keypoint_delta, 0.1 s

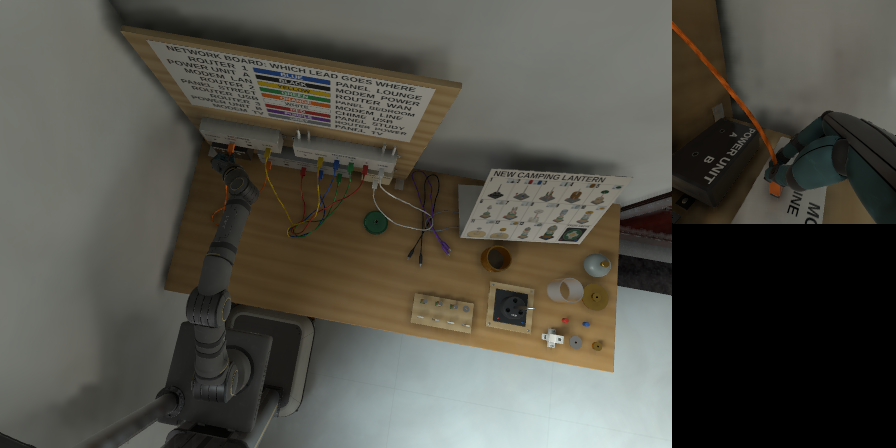R -315 1156 440, 14 65 75, -98 0 18, 0, tips 14 33 105, 15 44 105, 6 36 54. Base. Camera 1356, 1 98 19, 100 -1 0

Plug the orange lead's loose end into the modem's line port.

R503501508501500501501500501t500514495i501487495m500501499 B500500500
